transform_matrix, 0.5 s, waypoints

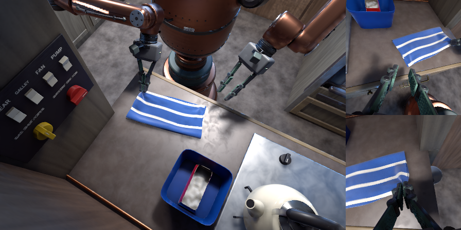R 510 15 43, 55 12 -83, 21 -98 0, 3. L 404 316 98, 56 -27 -78, -44 -90 0, 32. Camera 847 336 758, -36 -20 -91, -49 87 0
right matrix: 0.810 0.213 0.546 0.510 0.177 -0.977 0.117 0.015 0.558 0.002 -0.830 0.043; gripper: 0.003
left matrix: 0.701 -0.440 0.562 0.404 -0.345 -0.898 -0.273 0.316 0.624 -0.002 -0.781 0.098; gripper: 0.032

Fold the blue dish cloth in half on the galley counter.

right matrix: 0.813 0.204 0.545 0.510 0.165 -0.979 0.119 0.011 0.558 -0.007 -0.830 0.027; gripper: 0.005
